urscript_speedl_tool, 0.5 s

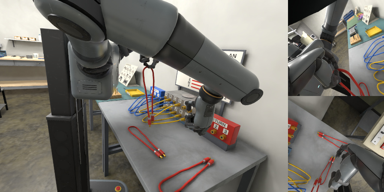R 184 222 475, -31 50 81, 17 87 -46, 30, tips 17 15 108, 27 78 109, 6 44 75, -13 40 67. L 19 78 733, -16 98 11, 78 19 -60, 0, tips 18 -32 108, 24 -48 109, 6 -45 63, -14 -43 56. Base. Camera 1279, 2 30 95, 100 -8 0

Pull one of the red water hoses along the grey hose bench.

speedl(in_tool([0.000, 0.000, 0.000, 0.00, 0.00, 0.00]), a=5) # right
rq_move(177) # right
set_thumb([0.000, 0.000, 0.000]) # right
set_index([0.000, 0.000, 0.000]) # right
set_middle([0.000, 0.000, 0.000]) # right
set_ring([0.000, 0.000, 0.000]) # right
speedl(in_tool([-0.002, 0.002, -0.004, 0.00, 0.00, 0.00]), a=5) # left
rq_move(255) # left
set_thumb([0.000, 0.000, 0.000]) # left
set_index([0.000, 0.000, 0.000]) # left
set_middle([0.000, 0.000, 0.000]) # left
set_ring([0.000, 0.000, 0.000]) # left
set_base([0.000, 0.000, 0.000])
